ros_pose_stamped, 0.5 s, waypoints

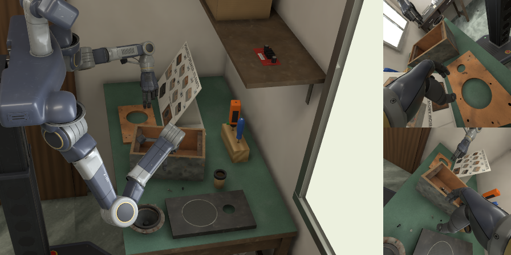R 415 -25 192, -1 -1 -100, 13 99 -1, 69, tips 15 5 125, 24 89 126, 7 89 126, -10 40 66, -21 39 60. L 414 451 121, 0 0 -100, 1 100 0, 54, tips 15 -12 124, 24 -81 125, 6 -81 125, -10 -40 66, -21 -39 59. Base. Camera 156 -1340 1415, 20 76 -62, 97 -22 6
right_pose: {position: {x: 0.4147, y: -0.0250, z: 0.1923}, orientation: {x: -0.064, y: -0.998, z: 0.003, w: 0.003}}
right_gripper: {position: 0.0692}
right_thumb: {thumb_x: 0.0152, thumb_y: 0.0045, thumb_z: 0.1247}
right_index: {index_x: 0.0239, index_y: 0.0887, index_z: 0.1256}
right_middle: {middle_x: 0.0067, middle_y: 0.0887, middle_z: 0.1256}
right_ring: {ring_x: -0.0099, ring_y: 0.0402, ring_z: 0.0663}
right_little: {little_x: -0.0208, little_y: 0.0392, little_z: 0.0596}
left_pose: {position: {x: 0.4142, y: 0.4507, z: 0.1207}, orientation: {x: 0.005, y: 1.000, z: -0.001, w: 0.000}}
left_gripper: {position: 0.0537}
left_thumb: {thumb_x: 0.0151, thumb_y: -0.0124, thumb_z: 0.1242}
left_index: {index_x: 0.0239, index_y: -0.0813, index_z: 0.1255}
left_middle: {middle_x: 0.0064, middle_y: -0.0809, middle_z: 0.1253}
left_ring: {ring_x: -0.0097, ring_y: -0.0399, ring_z: 0.0658}
left_little: {little_x: -0.0214, little_y: -0.0389, little_z: 0.0595}
base: {forward: 0.0000, left: 0.0000, turn_left: 0.000}

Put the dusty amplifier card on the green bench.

right_pose: {position: {x: 0.4701, y: 0.1551, z: 0.1535}, orientation: {x: -0.121, y: -0.993, z: 0.000, w: 0.000}}
right_gripper: {position: 0.0689}
right_thumb: {thumb_x: 0.0152, thumb_y: 0.0044, thumb_z: 0.1246}
right_index: {index_x: 0.0239, index_y: 0.0888, index_z: 0.1256}
right_middle: {middle_x: 0.0068, middle_y: 0.0888, middle_z: 0.1256}
right_ring: {ring_x: -0.0100, ring_y: 0.0402, ring_z: 0.0665}
right_little: {little_x: -0.0209, little_y: 0.0393, little_z: 0.0589}
left_pose: {position: {x: 0.4130, y: 0.4503, z: 0.1211}, orientation: {x: 0.005, y: 1.000, z: 0.000, w: 0.000}}
left_gripper: {position: 0.0536}
left_thumb: {thumb_x: 0.0153, thumb_y: -0.0127, thumb_z: 0.1243}
left_index: {index_x: 0.0238, index_y: -0.0808, index_z: 0.1256}
left_middle: {middle_x: 0.0064, middle_y: -0.0811, middle_z: 0.1253}
left_ring: {ring_x: -0.0098, ring_y: -0.0399, ring_z: 0.0659}
left_little: {little_x: -0.0211, little_y: -0.0386, little_z: 0.0600}
base: {forward: 0.0001, left: 0.0000, turn_left: 0.000}
